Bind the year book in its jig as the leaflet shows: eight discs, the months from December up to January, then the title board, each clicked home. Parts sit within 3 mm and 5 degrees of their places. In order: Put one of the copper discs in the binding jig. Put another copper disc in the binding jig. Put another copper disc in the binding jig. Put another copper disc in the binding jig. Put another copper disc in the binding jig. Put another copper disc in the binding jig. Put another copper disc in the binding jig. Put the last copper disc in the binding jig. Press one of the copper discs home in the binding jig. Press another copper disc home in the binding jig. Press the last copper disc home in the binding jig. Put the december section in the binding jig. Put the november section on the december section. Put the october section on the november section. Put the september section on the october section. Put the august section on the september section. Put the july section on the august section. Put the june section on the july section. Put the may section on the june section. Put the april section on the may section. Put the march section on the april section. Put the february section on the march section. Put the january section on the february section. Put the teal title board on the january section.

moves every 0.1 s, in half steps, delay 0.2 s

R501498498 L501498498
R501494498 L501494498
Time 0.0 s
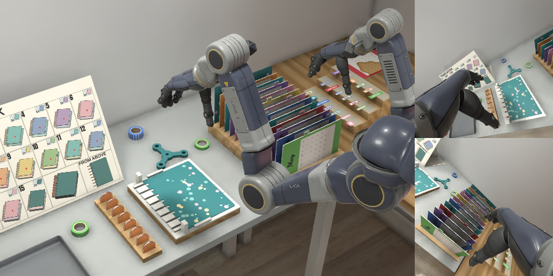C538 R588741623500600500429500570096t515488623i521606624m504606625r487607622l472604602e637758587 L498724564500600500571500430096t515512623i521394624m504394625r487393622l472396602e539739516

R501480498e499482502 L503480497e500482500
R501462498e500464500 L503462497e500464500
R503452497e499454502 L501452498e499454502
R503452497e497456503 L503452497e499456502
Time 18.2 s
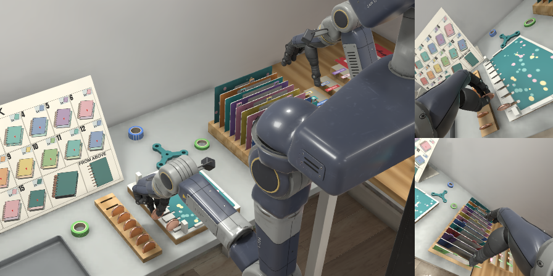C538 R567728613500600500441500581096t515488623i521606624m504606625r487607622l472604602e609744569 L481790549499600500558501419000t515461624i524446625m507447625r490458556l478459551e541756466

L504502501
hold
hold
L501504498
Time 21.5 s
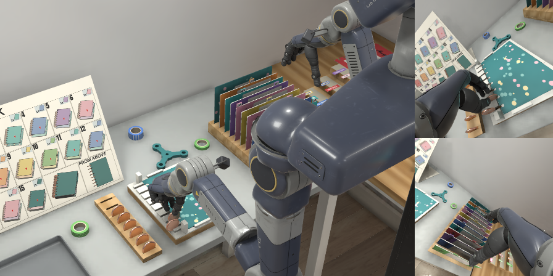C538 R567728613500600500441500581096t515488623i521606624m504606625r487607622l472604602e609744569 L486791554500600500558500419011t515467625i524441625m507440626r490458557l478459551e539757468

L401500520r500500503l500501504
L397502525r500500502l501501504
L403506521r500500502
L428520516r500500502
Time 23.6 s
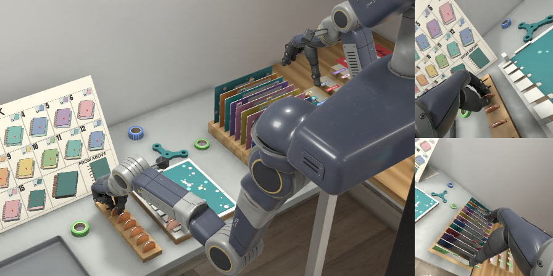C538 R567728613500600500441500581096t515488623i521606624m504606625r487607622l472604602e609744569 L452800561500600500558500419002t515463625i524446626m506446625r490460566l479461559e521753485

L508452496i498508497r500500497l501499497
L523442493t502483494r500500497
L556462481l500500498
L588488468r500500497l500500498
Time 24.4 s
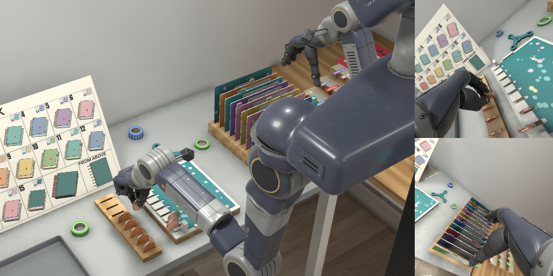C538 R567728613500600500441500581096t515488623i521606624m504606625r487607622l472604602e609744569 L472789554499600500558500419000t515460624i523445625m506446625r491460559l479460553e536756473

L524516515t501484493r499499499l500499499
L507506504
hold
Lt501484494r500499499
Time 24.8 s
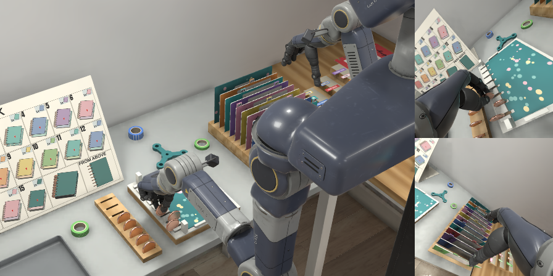C538 R567728614500600500441500581096t515488623i521606624m504606625r487607622l472604602e609744569 L481793556500600500558500419000t515460624i523445625m506446625r490459557l478458552e537757470

hold
L500506497
L500510500
L502508504
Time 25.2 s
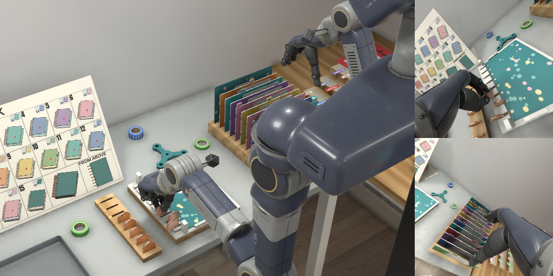C538 R567728613500600500441500581096t515488623i521606624m504606625r487607622l472604602e609744569 L481793556500600500558500419000t515461624i523445625m506446625r490458556l478458551e538757470

L505502507
L506502508
L506502508
L506500508
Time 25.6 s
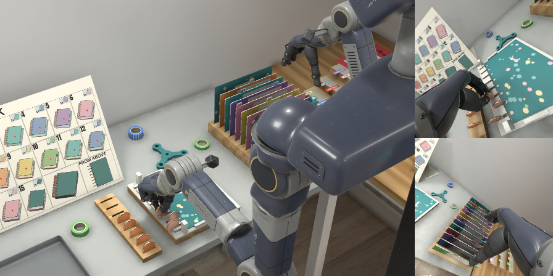C538 R567728613500600500441500581096t515488623i521606624m504606625r487607622l472604602e609744569 L481794557500600500558500419000t514460624i523445625m506446625r490458556l478458551e537757471

L506500508
L505498507
L505498507
L507500501
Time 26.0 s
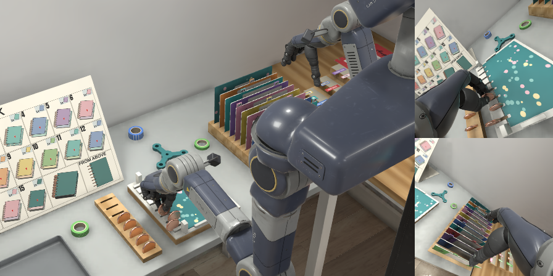C538 R567728613500600500441500581096t515488623i521606624m504606625r487607622l472604602e609744569 L482794559500600500558500419000t514460624i523445625m506446625r490458556l478458551e536757472

L508504494
hold
L502500494
hold
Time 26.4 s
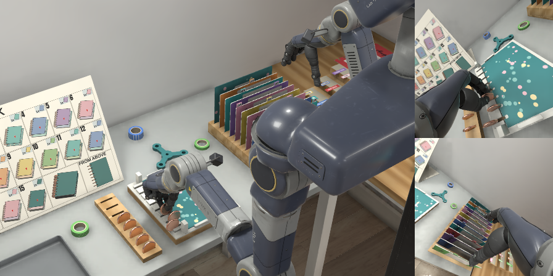C538 R567728613500600500441500581096t515488623i521606624m504606625r487607622l472604602e609744569 L484795559500600500558500419000t514460624i523445625m506445625r490458556l478458551e537757471

hold
hold
hold
hold
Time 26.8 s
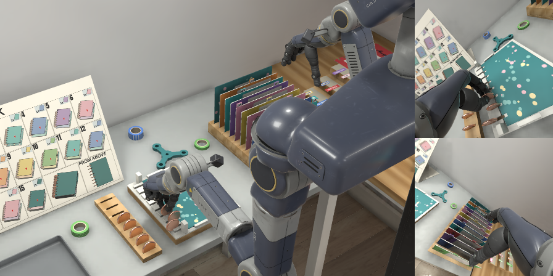C538 R567728613500600500441500581096t515488623i521606624m504606625r487607622l472604602e609744569 L484795558500600500558500419000t514460624i523445625m506446625r490458556l478458551e537757471

L500500497
hold
L501500498
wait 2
L501502498
L501506498
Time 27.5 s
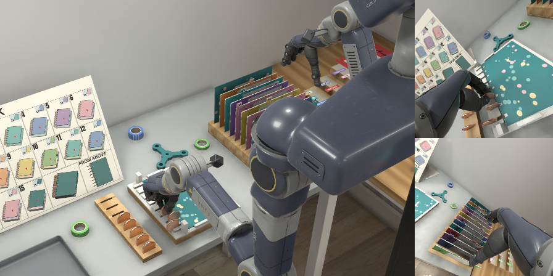C538 R567728613500600500441500581096t515488623i521606624m504606625r487607622l472604602e609744569 L483795558500600500558500419000t514460624i523445625m506446625r490458556l478458551e537757471

hold
hold
Lt501485495
hold
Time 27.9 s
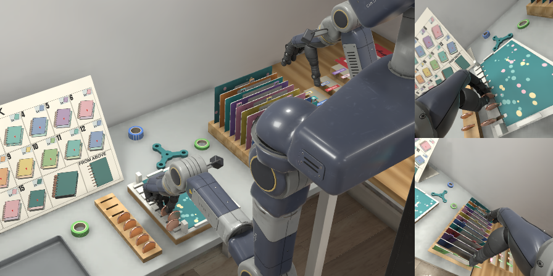C538 R567728613500600500441500581096t515488623i521606624m504606625r487607622l472604602e609744569 L484796559500600500558500419000t514460624i523445625m506446625r490458556l478458551e537757470

Lt500488496i499506498m500507497
L500498497t500496499i500502499m500502499
L498496499t500501500i500499500m500499500
L500492500t500502500i500498500m499498500
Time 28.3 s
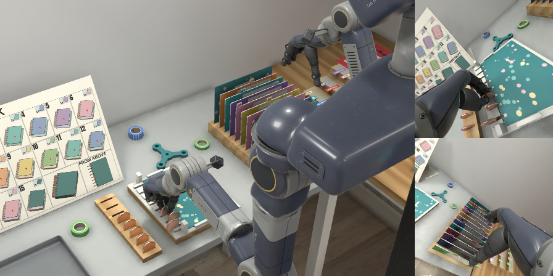C538 R567728613500600500441500581096t515488623i521606624m504606625r487607622l472604602e609744569 L484796558500600500558500419000t514461624i523445625m507445626r490458556l478458551e537757470

L500488500t500503500i500497500m500497500
L500480500t500503500i500496500m500496500
L496472499r500500501l500500501
L476472491t501502500r500500503l500502503
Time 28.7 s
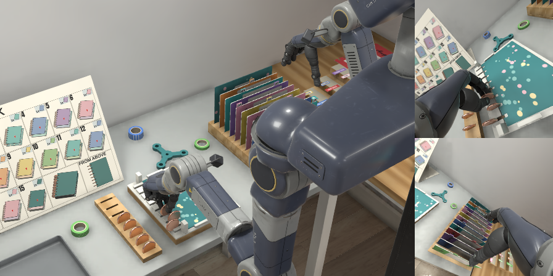C538 R567728613500600500441500581096t515488623i521606624m504606625r487607622l472604602e609744569 L483794559500600500558500419006t514464625i523443625m506443626r490458556l478458551e537757471

L453478485r500501503l500501503
L435490485r500502507l501502505
L422500485l500500503
L419506486r500500504l500500503
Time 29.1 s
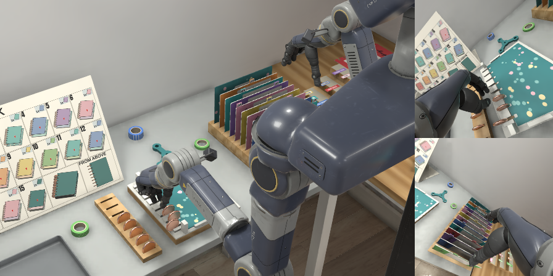C538 R567728613500600500441500581096t515488623i521606624m504606625r487607622l472604602e609744569 L476789557500600500558500419011t515466625i523440626m506440626r490458559l478459554e534756475

L423510487r500500502l500500502
L445520494r500500502
L469530500
L489532501l501500501
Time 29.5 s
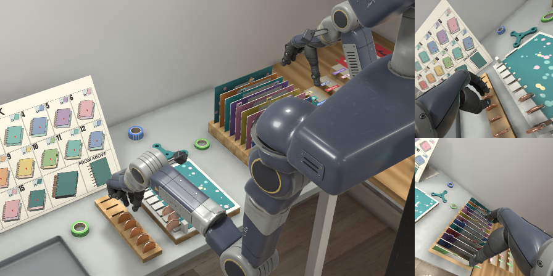C538 R567728613500600500441500581096t515488623i521606624m504606625r487607622l472604602e609744569 L458791555500600500558500419011t515466625i523440626m506440626r490460565l478460558e527755481

L498528499
L504522498l500501501
L503518497
hold
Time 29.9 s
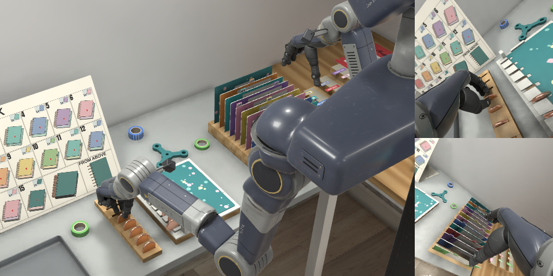C538 R567728613500600500441500581096t515488623i521606624m504606625r487607622l472604602e609744569 L456798555500600500558500419011t515466625i523440626m506440626r490460566l479460559e526755481

L501502498
hold
hold
hold
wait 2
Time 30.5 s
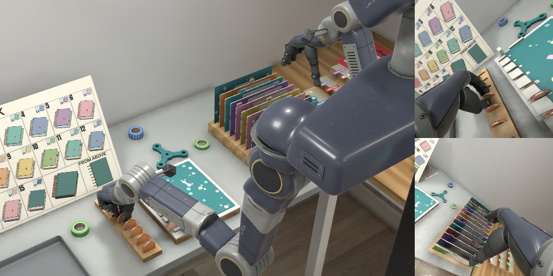C538 R567728613500600500441500581096t515488623i521606624m504606625r487607622l472604602e609744569 L456800555500600500558500419011t515466625i523440626m506440626r490460566l478461560e527755480

L503498500
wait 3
Lt500495500i501505500m500506500
hold
Lt500494500i500506500m500506500
Li500506500m500506499
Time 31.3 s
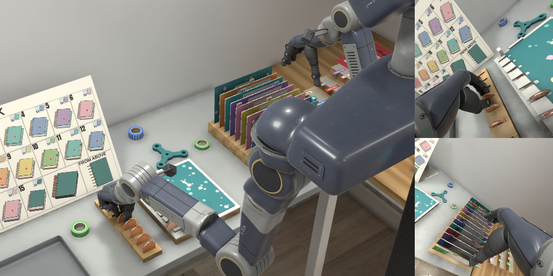C538 R567728613500600500441500581096t515488623i521606624m504606625r487607622l472604602e609744569 L456800555500600500558500419006t515464625i524442626m506443626r490460566l478461560e527755480

Lt501494498i499503499m500504498
L501498498t501487495i498505497m499506496r500500497l501499498
L501490498t502481492i498507496m499508495
L501476498r500500497l501499497
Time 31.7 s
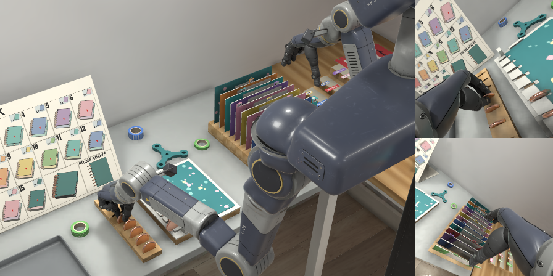C538 R567728613500600500441500581096t515488623i521606624m504606625r487607622l472604602e609744569 L456800555500600500558500419002t515463625i524446626m506446626r490460566l478461560e527755480

L501464498i498509497m500509496r500500497
L506452499r500500497l500500498
L525454505t502483494r500500497l500500498
L555470509
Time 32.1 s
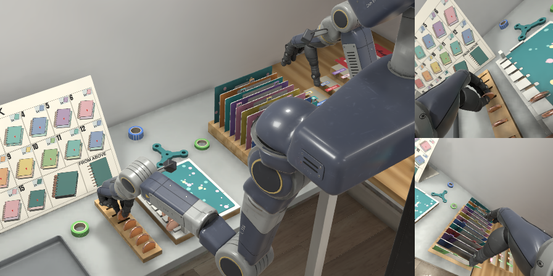C538 R567728613500600500441500581096t515488623i521606624m504606625r487607622l472604602e609744569 L456794555500600500558500419000t515460624i524445626m507446626r490460562l479460556e526755481

L574490511r500499497l500499498
L574504514
L561512516r500499497l500499498
L543518520
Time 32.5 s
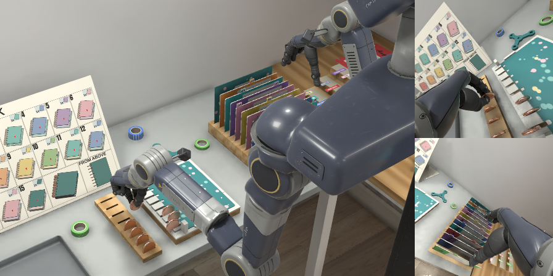C538 R567728613500600500441500581096t515488623i521606624m504606625r487607622l472604602e609744569 L469789557500600500558500419000t515461624i524446626m507446626r490459559l479459554e532756477

L526518516r499499498l500499498
hold
L503500500
hold
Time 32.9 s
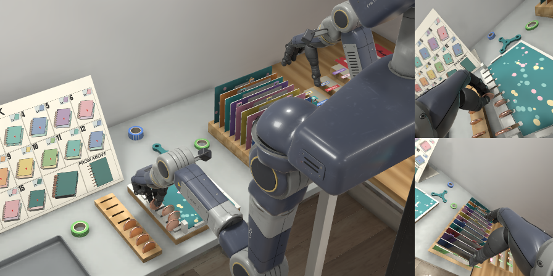C538 R567728613500600500441500581096t515488623i521606624m504606625r487607622l472604602e609744569 L477793561500600500558500419000t515461624i524446626m507446626r490458556l478458552e534756475

hold
L501504498
L500510500
L503508503
L503502505
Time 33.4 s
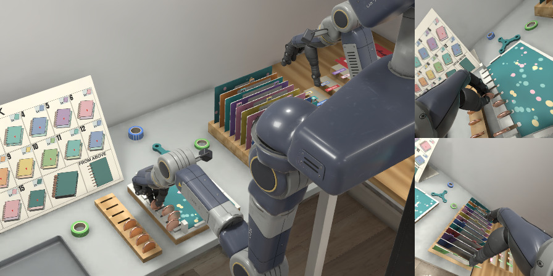C538 R567728613500600500441500581096t515488623i521606624m504606625r487607622l472604602e609744569 L477793561500600500558500419000t515461624i524446626m507446626r490458556l478458551e534756475

L505500507
L506500508
L506500508
L506500508
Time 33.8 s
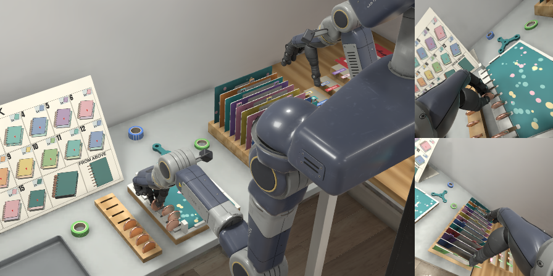C538 R567728613500600500441500581096t515488623i521606624m504606625r487607622l472604602e609744569 L478794562500600500558500419000t515461624i524446626m507446626r490458556l478458551e533756476

L506498508m498510495r500499500
L505498507
L506502499
L508504494
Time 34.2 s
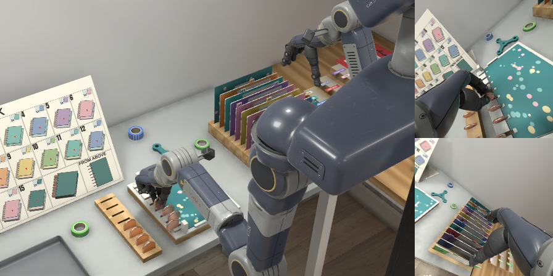C538 R567728613500600500441500581096t515488623i521606624m504606625r487607622l472604602e609744569 L479794564500600500558500419000t515460624i524446626m506446626r490458556l478458551e533756477

L506502492
hold
hold
L501500498
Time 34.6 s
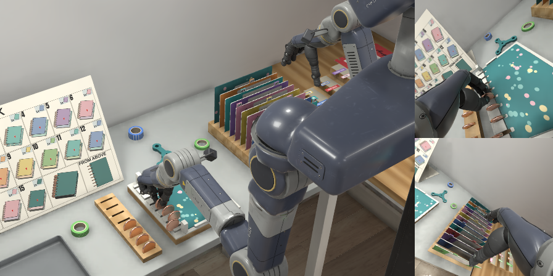C538 R567728613500600500441500581096t515488623i521606624m504606625r487607622l472604602e609744569 L480795564500600500558500419000t515461624i523446626m506446626r490457556l478458551e534756476

hold
L501502498
L501506498
hold
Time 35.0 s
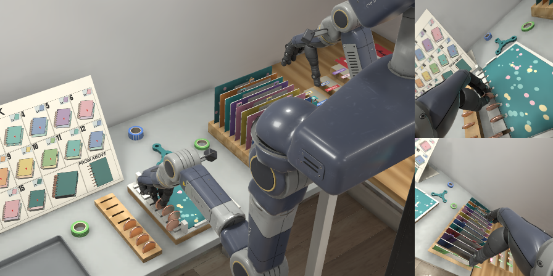C538 R567728613500600500441500581096t515488623i521606624m504606625r487607622l472604602e609744569 L480795564500600500558500419000t515461624i523446626m506446626r490457556l478458551e534756476

hold
hold
Lt501492497i499504498m500505497
L500496500t500499500i500501500m500501500
L500492500t500501500i500498500m500498500
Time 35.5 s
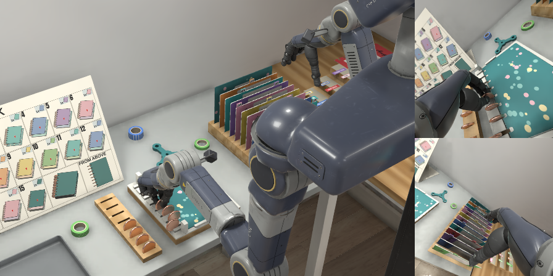C538 R567728613500600500441500581096t515488623i521606624m504606625r487607622l472604602e609744569 L480796564500600500558500419000t515461624i523446626m506446626r490457556l478458551e534756476

L500486500t500502500i500497500m500497500
L498478499t500503500i500496500m500496500
L495472496t500505500i500496500m500495500r500501502l500501501
L474474479t500503500r500503503l501502505
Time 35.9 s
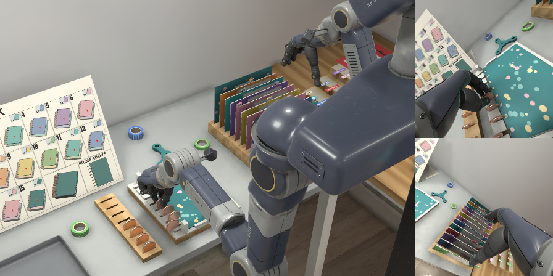C538 R567728613500600500441500581096t515488623i521606624m504606625r487607622l472604602e609744569 L480794564500600500558500419005t515463625i523443626m506443626r490457556l478458551e533756476

L448480460r500502506l500501503
L429490448m500500499r500501504l501501505
L422504444l501501504
L441522452r500500502
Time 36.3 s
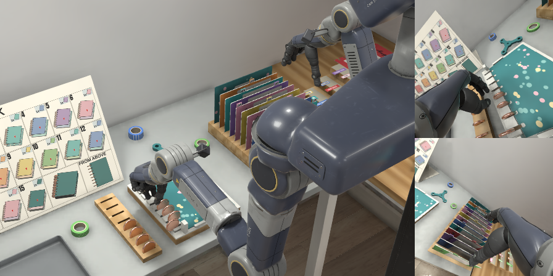C538 R567728613500600500441500581096t515488623i521606624m504606625r487607622l472604602e609744569 L472789558500600500558500419012t515466625i524440626m506439626r490460561l478460555e532756477

L469536465m501500500r500500502l500500502
L488536480r500500502l500500502
L498530493r500500502
L503524497r500500502
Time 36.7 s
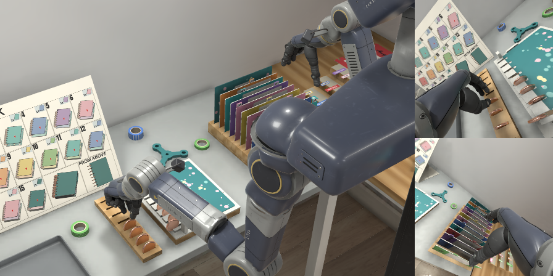C538 R567728613500600500441500581096t515488623i521606624m504606625r487607622l472604602e609744569 L460795549500600500558500419012t515467625i524440626m506440625r490460563l479461559e531756476

L503518497
L501510498r500500501
hold
hold
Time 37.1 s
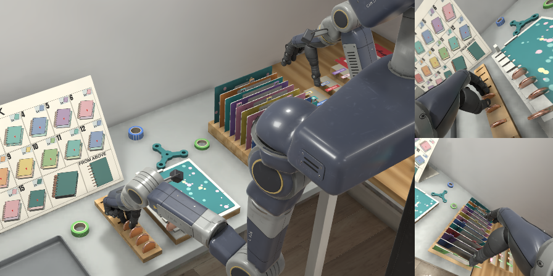C538 R567728613500600500441500581096t515488623i521606624m504606625r487607622l472604602e609744569 L460800549500600500558500419012t515467625i524440626m507440625r490460566l479461560e532756476

hold
Lt500494500i500506500m500505500
hold
Lt500494500i500507500m500505500
Lt500494500i500506499m500505500
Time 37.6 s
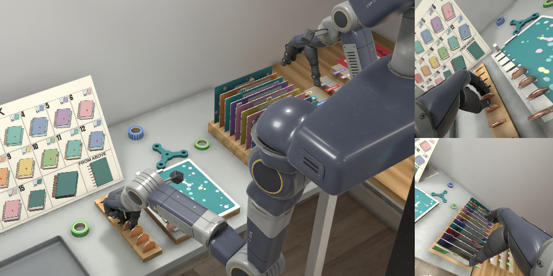C538 R567728613500600500441500581096t515488623i521606624m504606625r487607622l472604602e609744569 L460800549500600500558500419004t515463625i524444626m507443625r490460566l479461560e532756476

Lt500499499i500502499m500503500
L501498498t501491497i499505498m499503498l500500499
L503490497t502484494i498507497m499505497r500500497l500500497
L503478497t503479492i498509496m499507496l501500497
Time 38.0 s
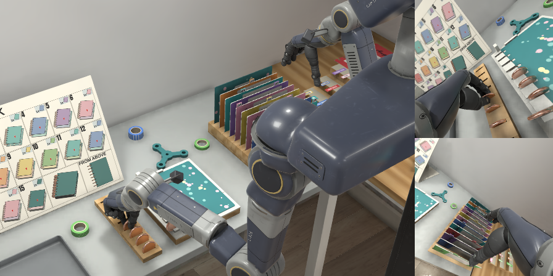C538 R567728613500600500441500581096t515488623i521606624m504606625r487607622l472604602e609744569 L460800549500600500558500419002t515463625i524446626m507446626r490460566l479461560e532756476

L503464500i498510496r500500497
L503452503t502481493r500500497l501499498
L512454520l501500498
L529470547m499508496r500500497l500500498
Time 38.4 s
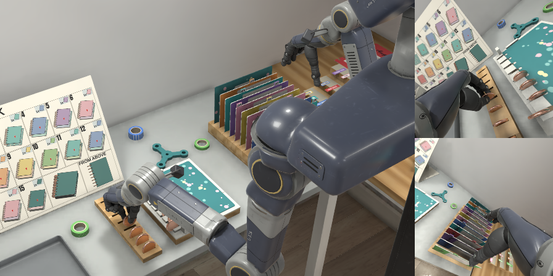C538 R567728613500600500441500581096t515488623i521606624m504606625r487607622l472604602e609744569 L461793549500600500558500419000t515461625i525447625m506445625r490460562l479460557e531756476

L538490562r500500497l500500498
L540504561
L538512549t503482493r500499497l500499498
L536518532503500500500
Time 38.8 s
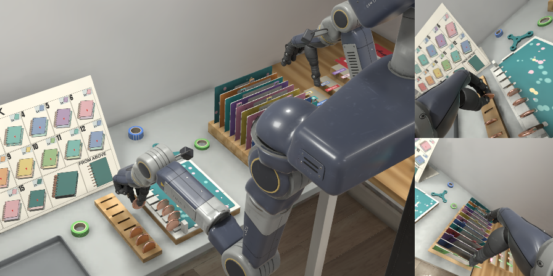C538 R567728613500600500441500581096t515488623i521606624m504606625r487607622l472604602e609744569 L468790561500600500558500419000t514461625i525447625m506445625r490460559l479460554e529755480

L526514516
L512506504r500499499l500499498
hold
hold
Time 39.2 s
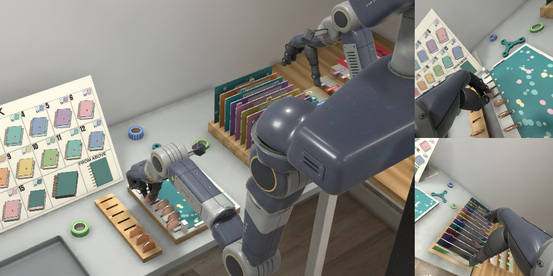C538 R567728613500600500441500581096t515488623i521606624m504606625r487607622l472604602e609744569 L473792566500600501558501419000t514461625i525447625m506445625r490459557l478459552e530755480

Lr499498499
L500502500
L500508500
L502508501
L505504504
